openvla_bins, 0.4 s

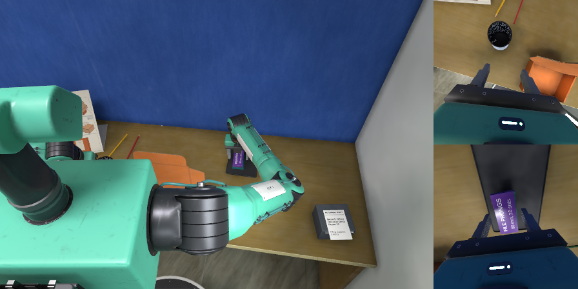R 97 53 1335, 5 65 76, 99 6 -12, 68. L -458 83 1079, 3 32 95, 100 -2 -3, 70. Base. Camera 1094, -4 -65 -76

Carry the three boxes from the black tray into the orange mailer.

129 136 137 128 128 128 159 128 128 128 128 128 128 163 128 128 128
